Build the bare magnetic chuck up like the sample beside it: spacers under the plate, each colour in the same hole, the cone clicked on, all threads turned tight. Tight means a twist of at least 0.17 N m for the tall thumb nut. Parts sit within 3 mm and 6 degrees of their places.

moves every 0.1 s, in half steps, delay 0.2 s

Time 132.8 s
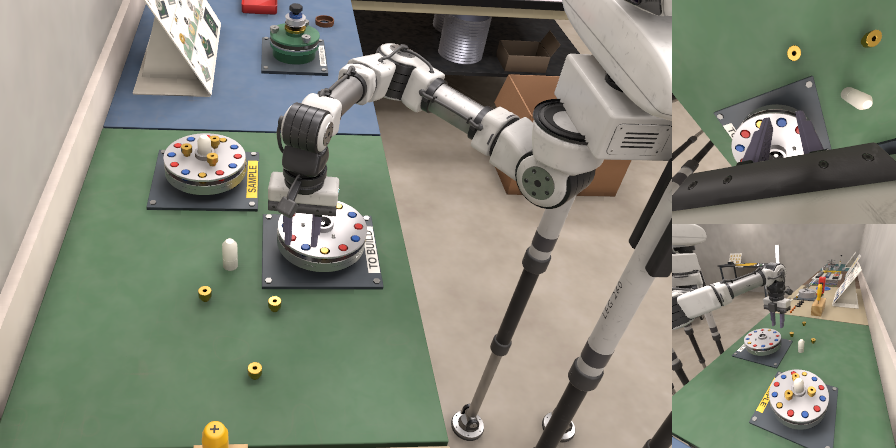C540 R497690462502600501400502499034e537647544

R470536441499466502500
R482544466499480502500
R492540487
R498528496500496500500e498510499
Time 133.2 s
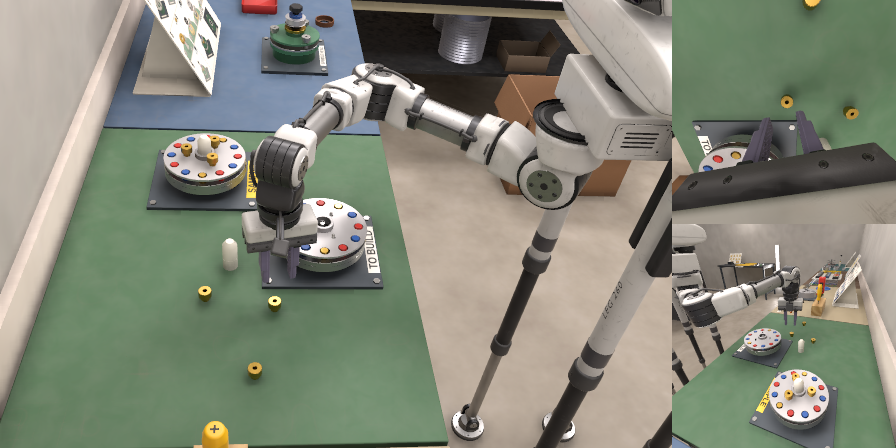C540 R490695447501600501405502469034e526650528

R500516500e500500500
R500508500
hold
hold
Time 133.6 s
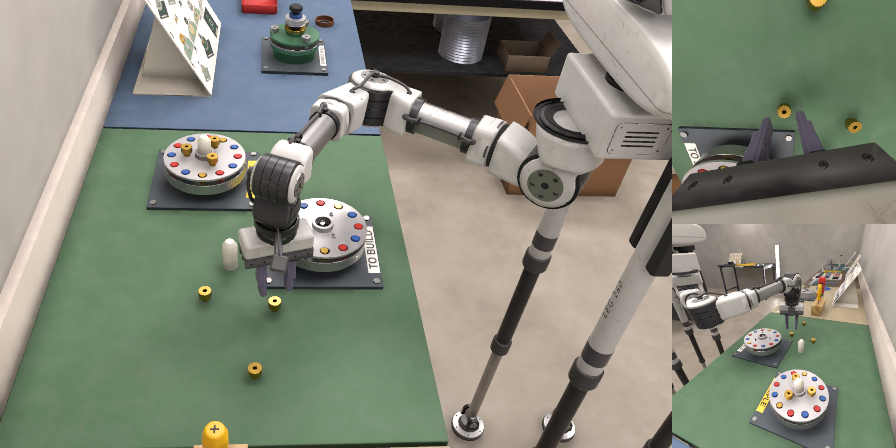C540 R489701446501600501406501466034e525653527

R500500500
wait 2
R500510500
R500520500
R500530500
R500534500
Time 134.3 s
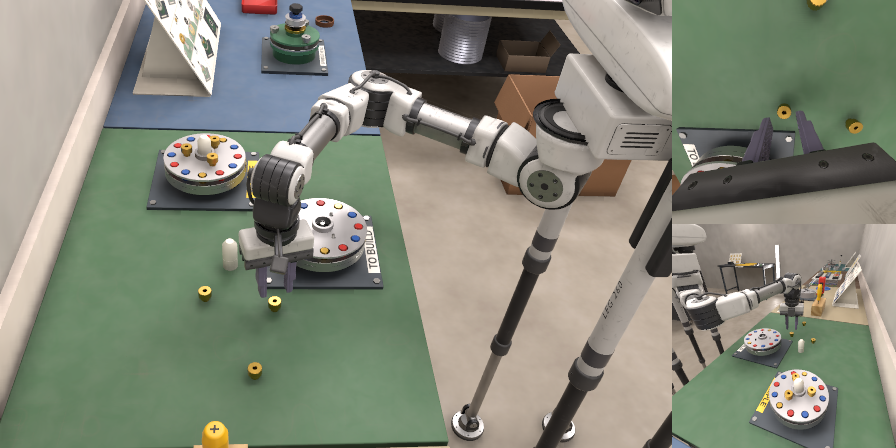C540 R489701446501600500406501466034e525653527

R500530500
R499522502
hold
hold
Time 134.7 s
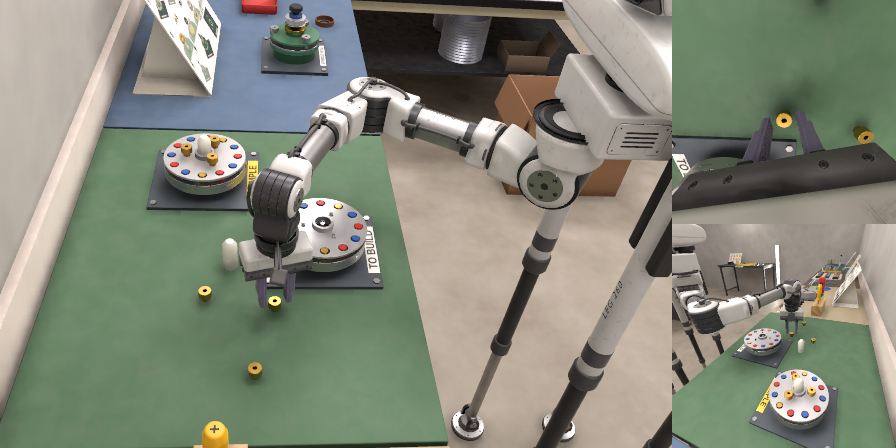C540 R489708446501600500406501466034e525657528

hold
R501500498499500502466
hold
R500500500
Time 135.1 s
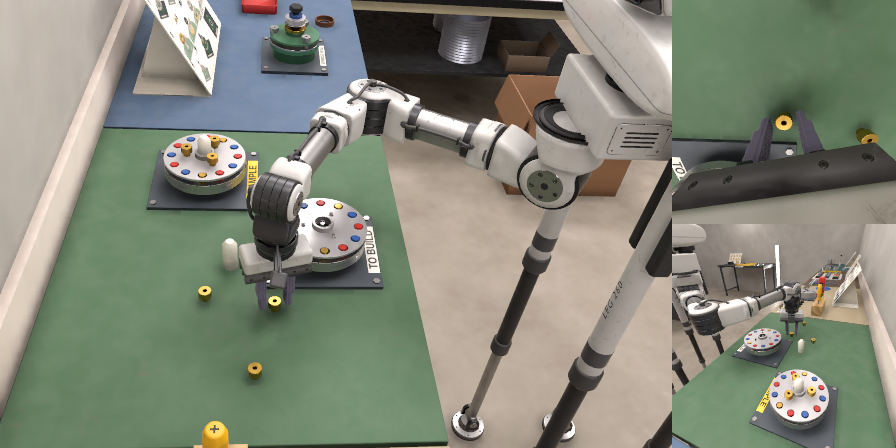C540 R489709446501600500406501466034e525658528

hold
hold
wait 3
R500486500
R501468503
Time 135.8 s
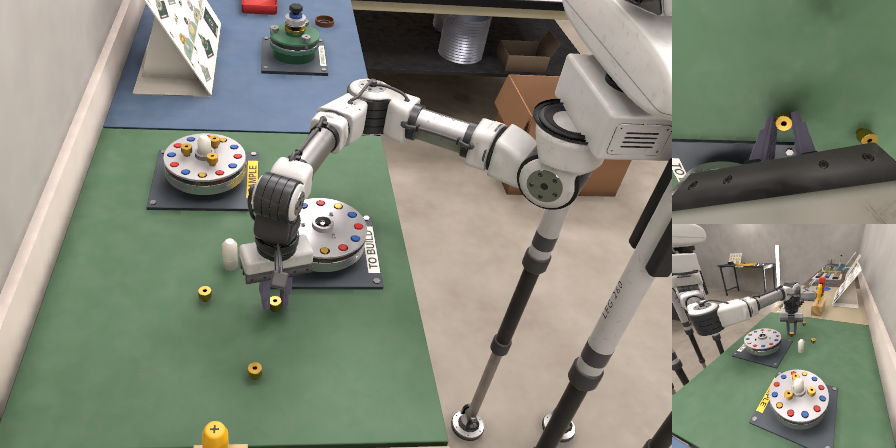C540 R489709446501600500406501466022e526658528

R507444512500494500500e506466509
R513426523501488498500e512456518
R523422547501474498500
R535432572500462500500e543458561
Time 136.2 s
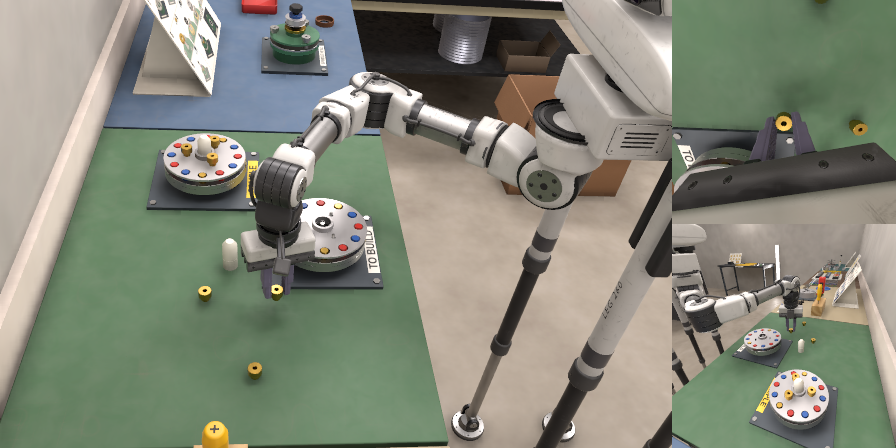C540 R490701448500600500407500464022e526655529

R545450591500452500500e563456582
R548464600500448500500e572470586
R551474603501446498500e582468582
R551480603501444498500e588476580
